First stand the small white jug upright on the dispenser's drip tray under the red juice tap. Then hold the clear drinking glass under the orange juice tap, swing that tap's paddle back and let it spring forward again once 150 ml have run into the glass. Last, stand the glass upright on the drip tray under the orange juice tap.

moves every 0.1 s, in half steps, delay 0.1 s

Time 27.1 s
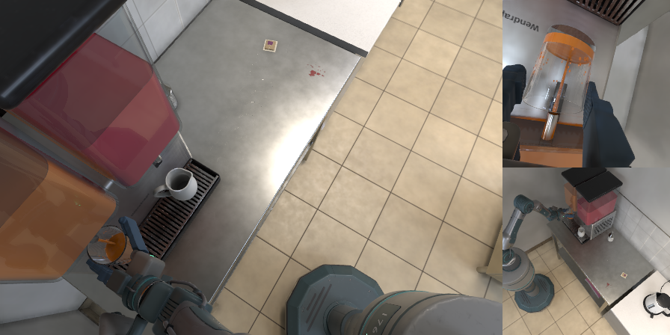C570 R419663253416541537459499409086e522556217

hold
hold
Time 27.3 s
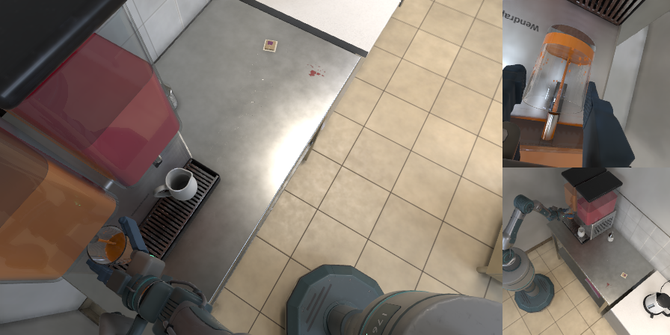C570 R419663253416541537459499409086e522556217

hold
hold
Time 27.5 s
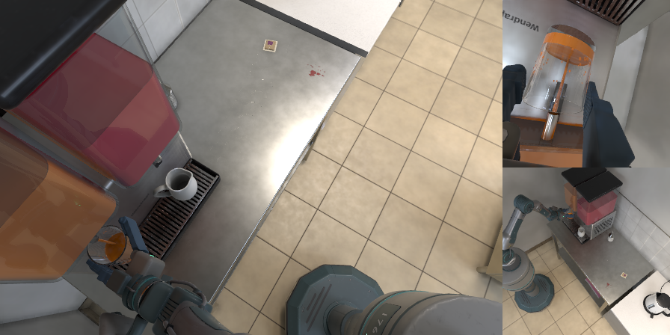C570 R419663253416541537459499409086e522556217

hold
hold
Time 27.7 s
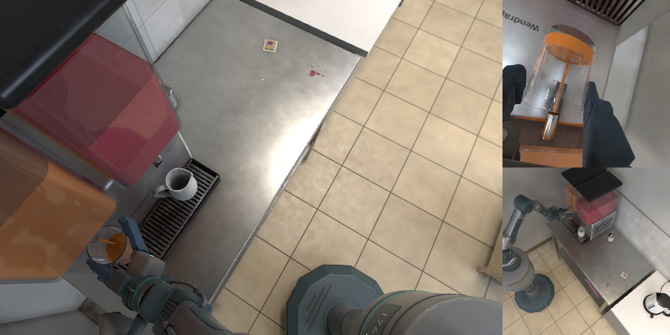C570 R419663253416541537459499409086e522556217

hold
hold
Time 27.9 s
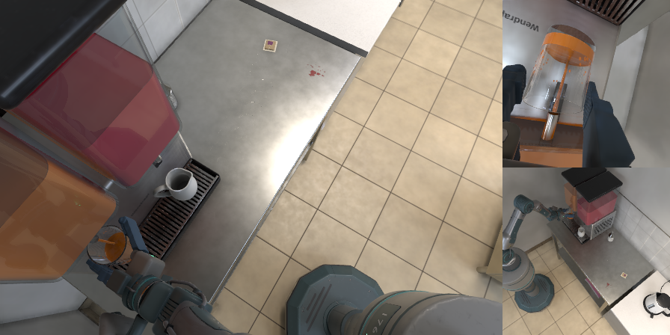C570 R419663253416541537459499409086e522556217

hold
hold
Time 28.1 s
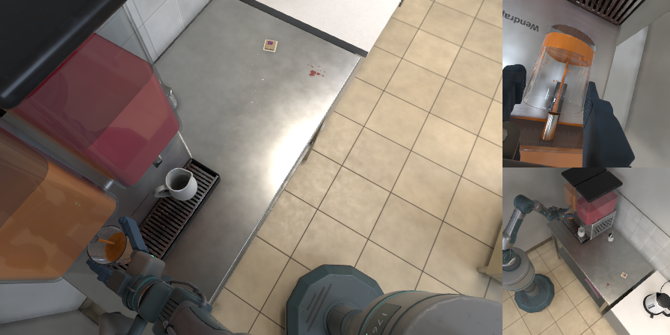C570 R419663253416541537459499409086e522556217

hold
hold
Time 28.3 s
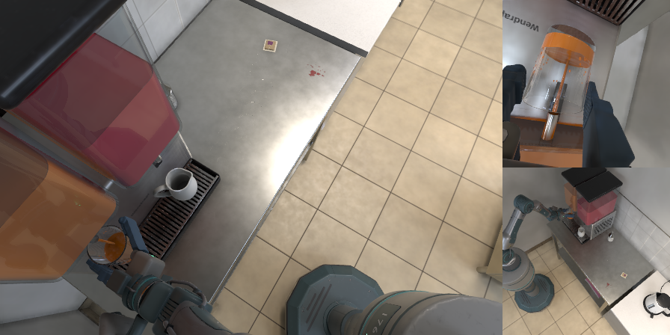C570 R419663253416541537459499409086e522556217

hold
hold
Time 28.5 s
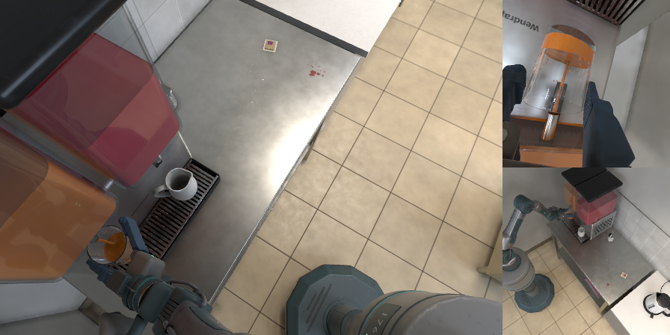C570 R419663253416541537459499409086e522556217

hold
hold
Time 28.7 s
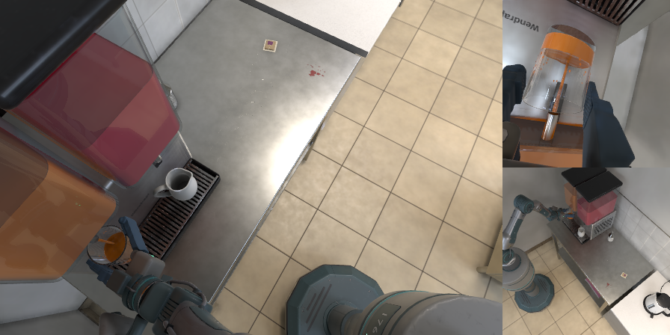C570 R419663253416541537459499409086e522556217

hold
hold
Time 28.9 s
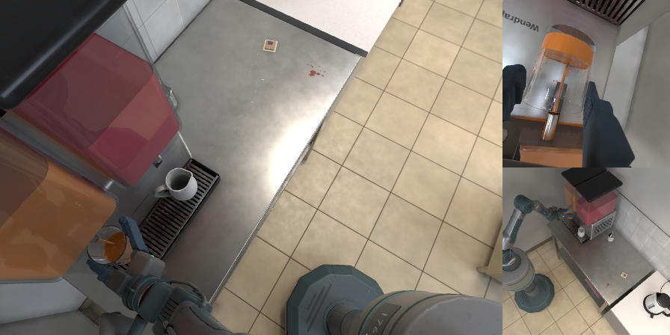C570 R419663253416541537459499409087e522556217

hold
hold
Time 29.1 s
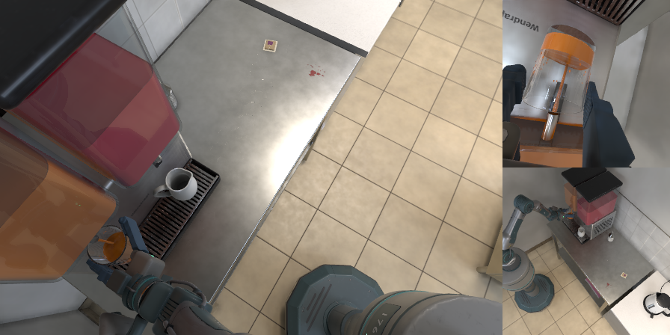C570 R419663253416541537459499409087e522556217

hold
hold
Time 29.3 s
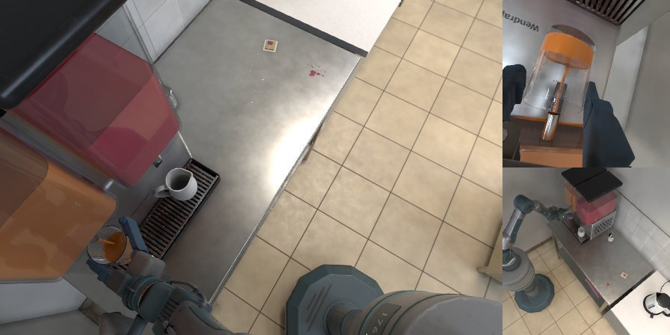C570 R419663253416541537459499409087e522556217

hold
hold
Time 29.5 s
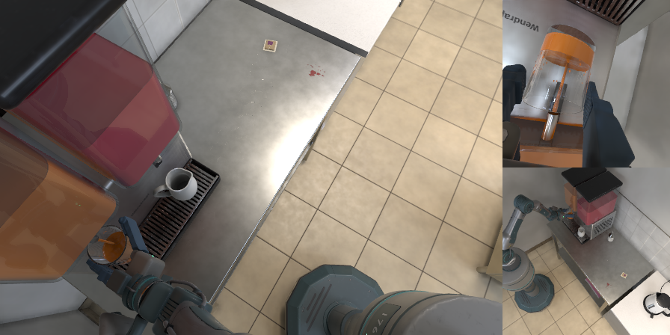C570 R419663253416541537459499409087e522556217

hold
hold
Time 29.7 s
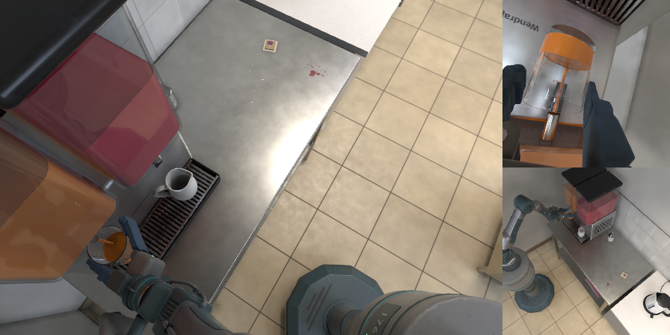C570 R419663253416541537459499409087e522556217

hold
hold
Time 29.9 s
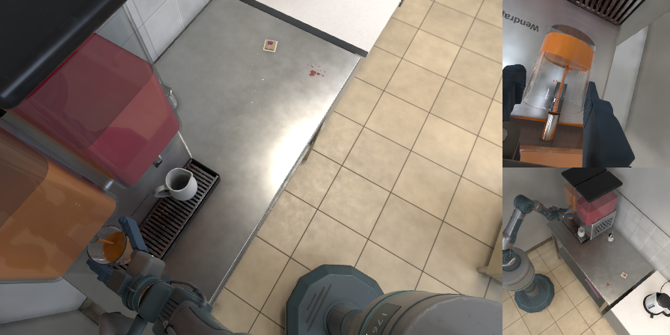C570 R419663253416541537459499409087e522556217

hold
hold
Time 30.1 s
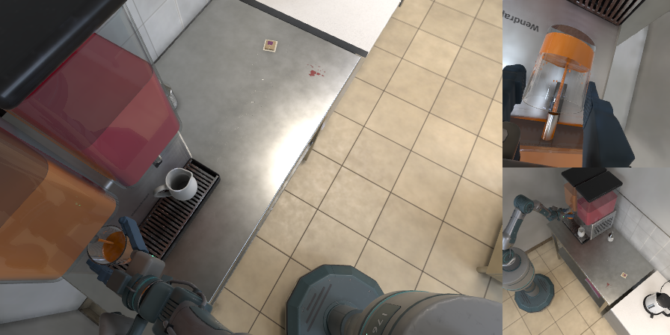C570 R419663253416541537459499409087e522556217

hold
hold
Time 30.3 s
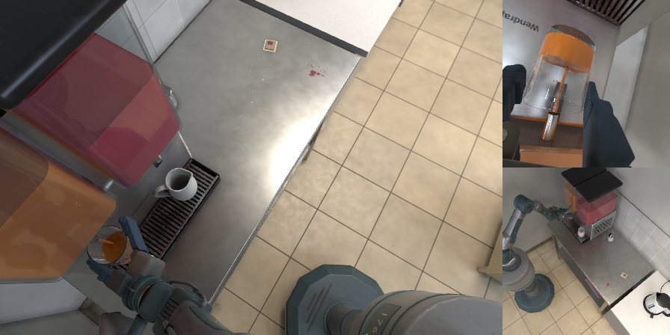C570 R419663253416541537459499409087e522556217

hold
hold
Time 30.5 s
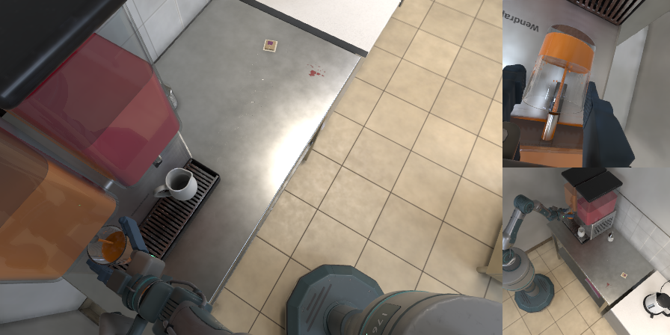C570 R419663253416541537459499409087e522556217

hold
hold
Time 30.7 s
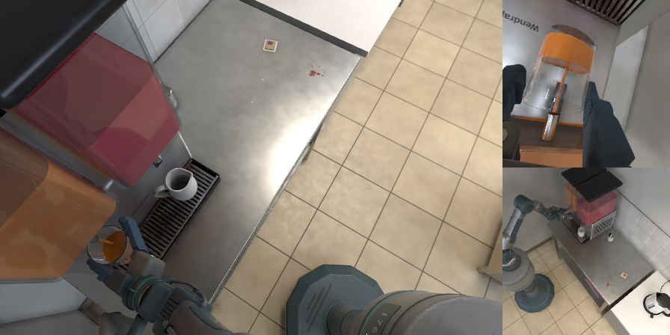C570 R419663253416541537459499409087e522556217

hold
hold
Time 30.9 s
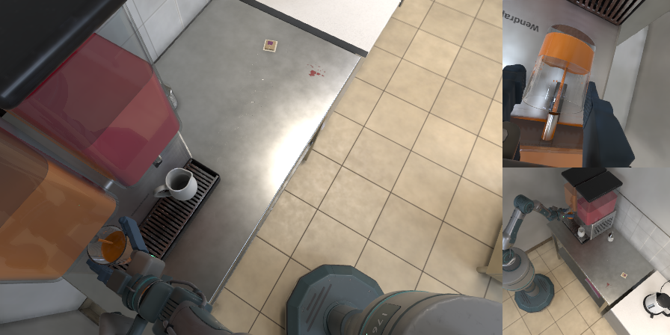C570 R419663253416541537459499409087e522556217

hold
hold
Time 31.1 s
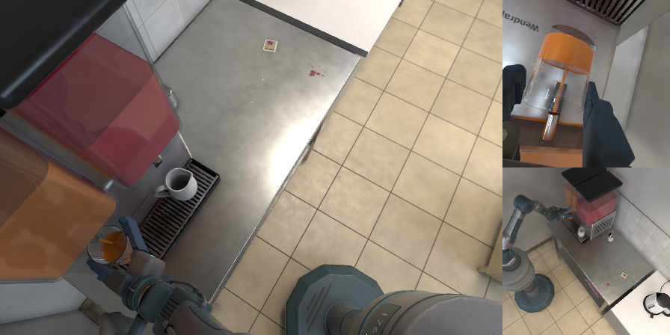C570 R419663253416541537459499409087e522556217

hold
hold
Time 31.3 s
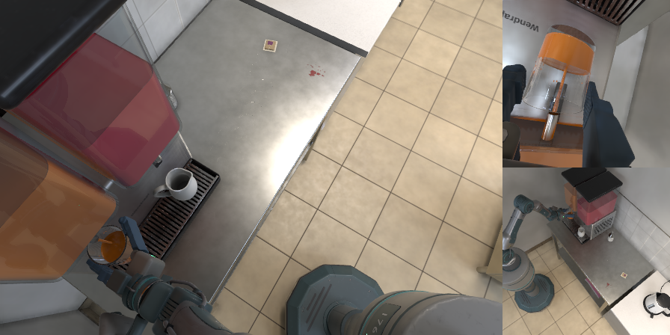C570 R419663253416541537459499409087e522556217

hold
hold
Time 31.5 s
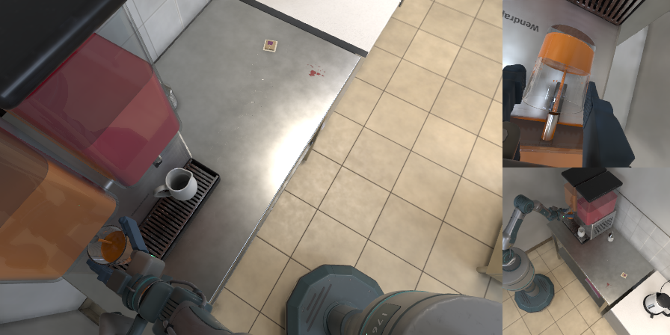C570 R419663253416541537459499409087e522556217

hold
hold
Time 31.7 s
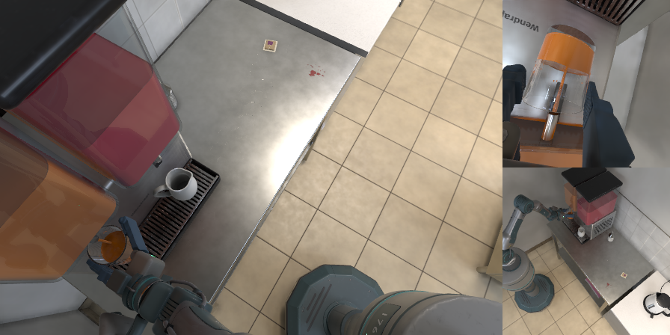C570 R419663253416541537459499409087e522556217

hold
hold
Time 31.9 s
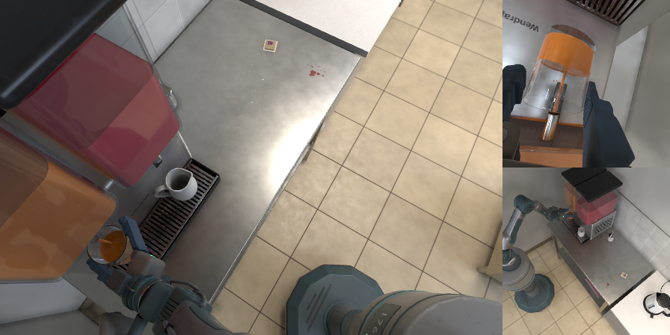C570 R419663253416541537459499409087e522556217

hold
hold
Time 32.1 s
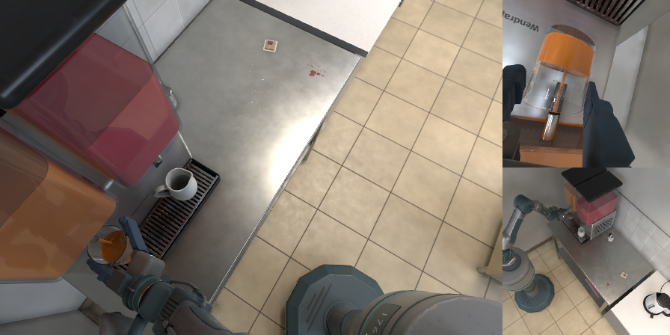C570 R419663253416541537459499409087e522556217

hold
hold
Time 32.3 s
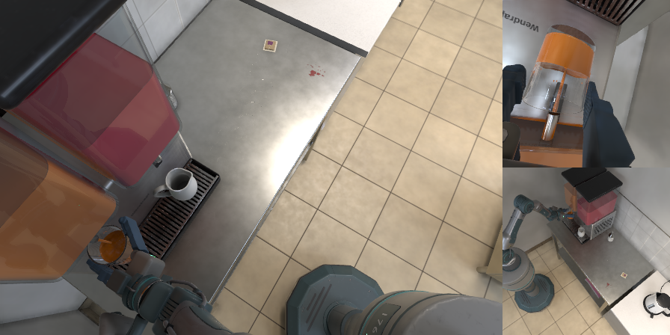C570 R419663253416541537459499409087e522556217

hold
hold
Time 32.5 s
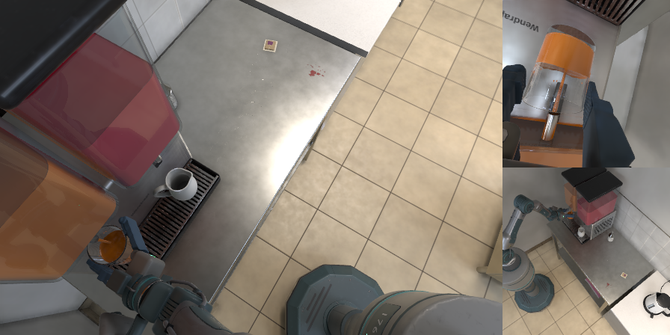C570 R419663253416541537459499409087e522556217

hold
hold
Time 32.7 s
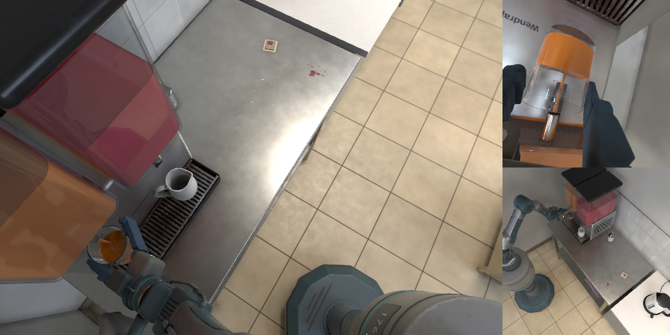C570 R419663253416541537459499409087e522556217

hold
hold
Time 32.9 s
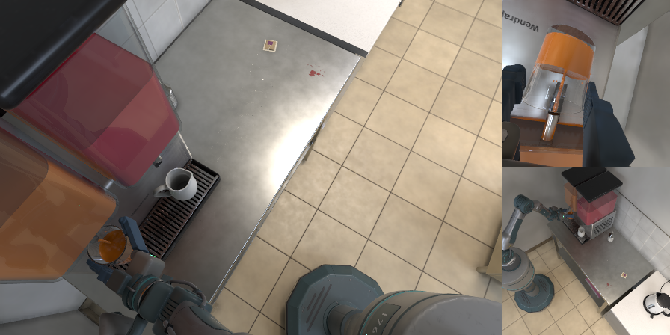C570 R419663253416541537459499409087e522556217

hold
hold
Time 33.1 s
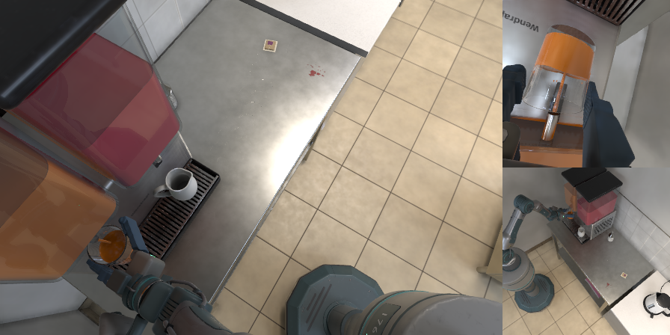C570 R419663253416541537459499409087e522556217

R498494504
R502494502
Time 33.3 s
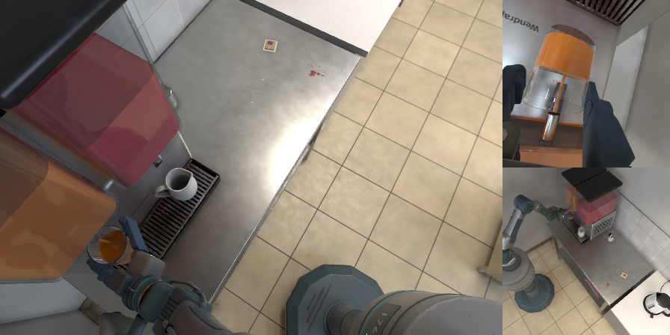C570 R419663253416541537459499409087e522556217

R504494500
R502492500
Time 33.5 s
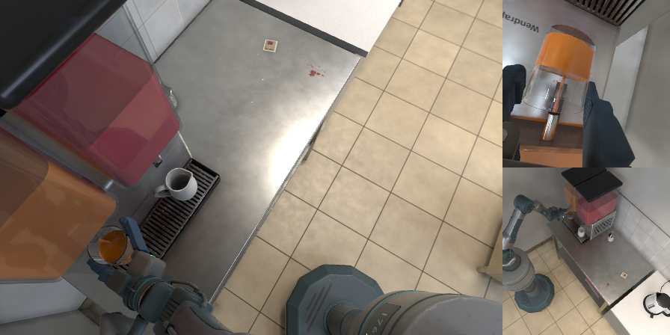C570 R419663253416541537459499409087e522555217

R500492502
hold
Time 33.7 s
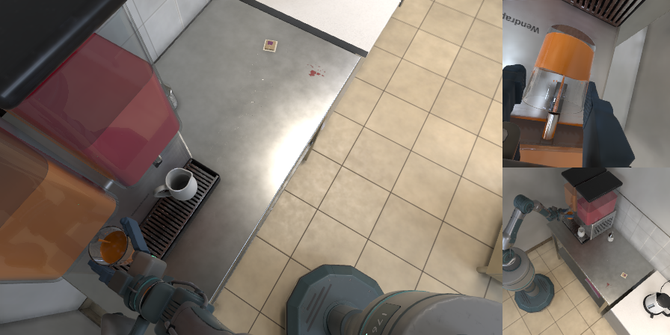C570 R420663253417541537459499409087e522555217

hold
hold
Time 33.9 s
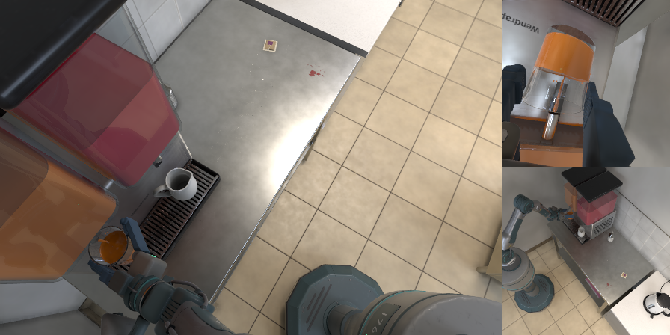C570 R420663253416541537459499409087e522555217

hold
hold
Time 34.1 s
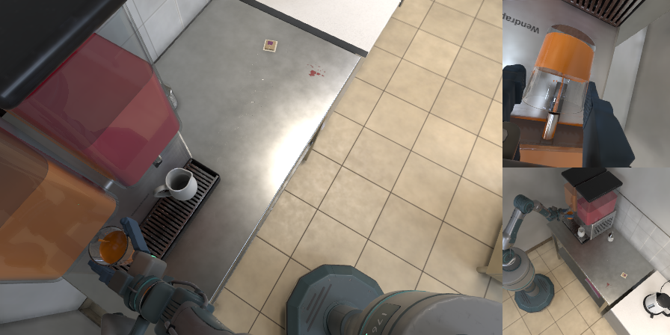C570 R420663253416541537459499409087e522555217

hold
hold
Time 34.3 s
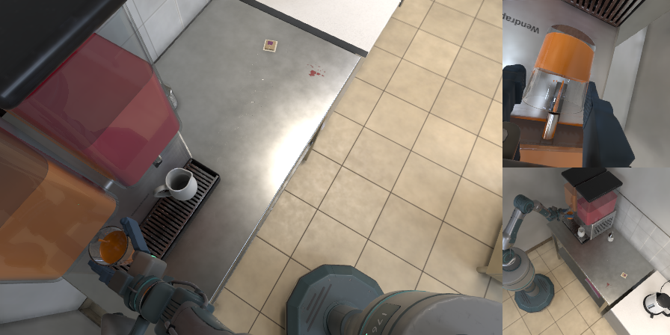C570 R420663253416541537459499409087e522555217

hold
hold
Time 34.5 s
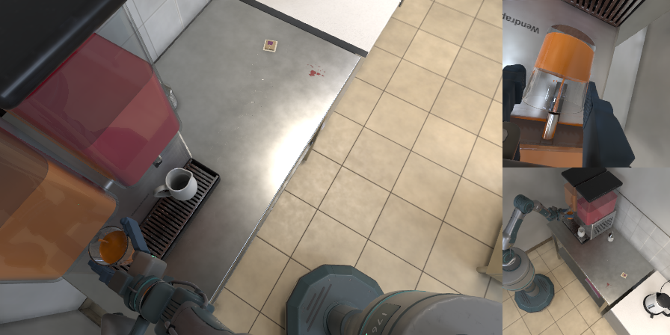C570 R420663253416541537459499409087e522555217

hold
hold
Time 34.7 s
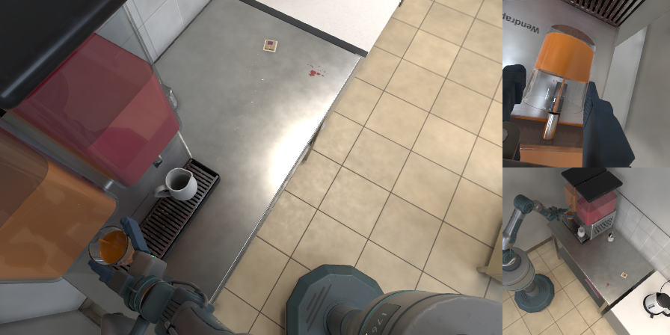C570 R420663253416541537459499409087e522555217

hold
hold
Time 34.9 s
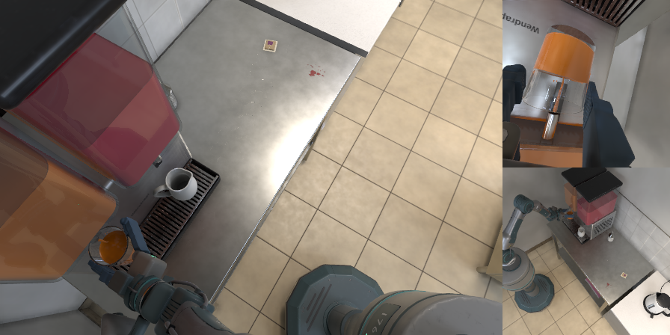C570 R420663253416541537459499409087e522555217

hold
hold
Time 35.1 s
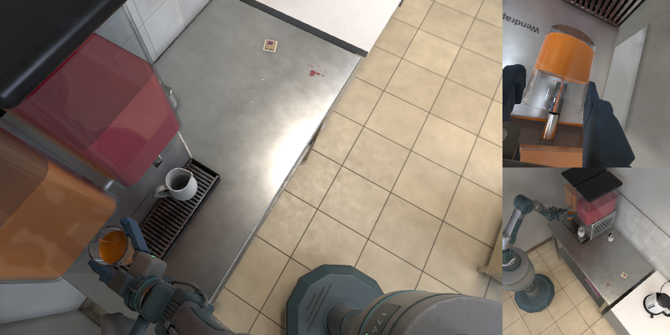C570 R420663253416541537459499409087e522555217

R500492502
R504492500
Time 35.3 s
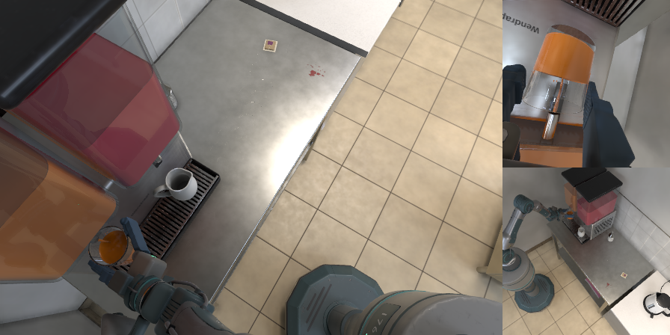C570 R420663253416541537459499409087e522555217

R510492495
R516492493
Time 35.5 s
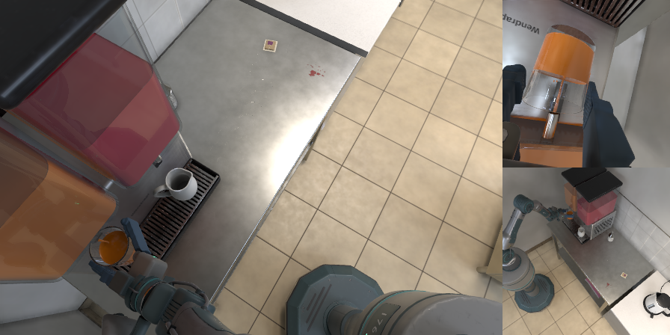C570 R421663252416541536459499409087e523554216

R514492495
R508494499
